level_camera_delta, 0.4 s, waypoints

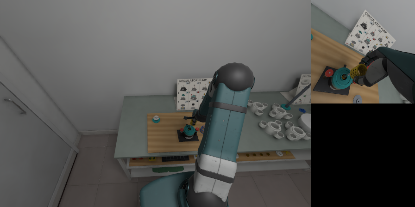R 271 760 543, 0 100 0, 28 0 96, 34, tips 16 21 124, 24 70 125, 6 70 125. Camera 1739, 0 73 68, 100 0 0

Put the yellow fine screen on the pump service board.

R657505457500537500485t500510499i499496499m500495499
